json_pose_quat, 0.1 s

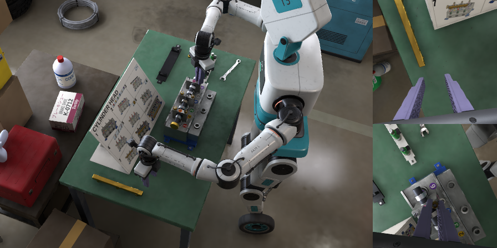R 386 -113 982, 0 0 -100, -59 80 0, 12. L 550 376 921, 0 -1 -100, -43 -90 1, 45. Base. Camera 401 1168 2517, 1 -56 -83, -100 -8 4
{"right": {"position": [0.386, -0.113, 0.982], "rotation": [0.003, -0.312, 0.950, 0.001], "gripper": 0.012}, "left": {"position": [0.550, 0.376, 0.921], "rotation": [0.003, 0.976, -0.219, -0.002], "gripper": 0.045}, "base": [0.000, 0.000, 0.000]}

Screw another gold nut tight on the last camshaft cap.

{"right": {"rotation": [0.003, -0.065, 0.998, 0.000], "gripper": 0.000}, "left": {"position": [0.550, 0.375, 0.921]}}
